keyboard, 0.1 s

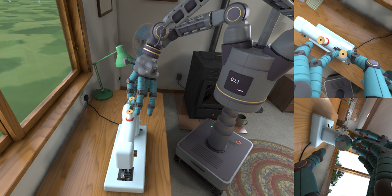R -48 576 841, -3 0 -100, 36 -93 -1, 135, tips 0 -83 232, 37 80 234, 0 81 235, -37 80 235. L -51 476 679, -34 91 -25, -50 5 86, 22, tips 0 27 231, 37 -125 232, 0 -24 234, -37 -125 232. Camera 768, 3 57 82, 100 -5 0

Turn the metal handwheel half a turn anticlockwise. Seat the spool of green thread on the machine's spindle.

L> r1 z2
